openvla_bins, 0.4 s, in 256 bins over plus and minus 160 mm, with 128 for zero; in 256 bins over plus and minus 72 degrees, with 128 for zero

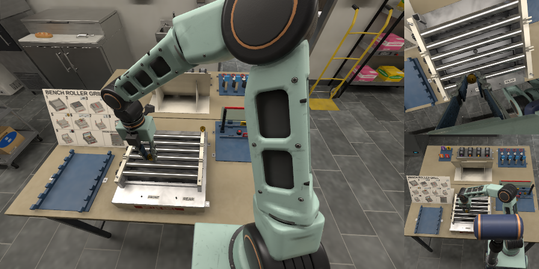R -200 79 614, 0 64 77, 100 6 -5, 25. Base. Head 3 50. Camera 715, 0 -65 -76

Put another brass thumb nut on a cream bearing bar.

61 148 105 128 90 83 28 128 128 128 128 128
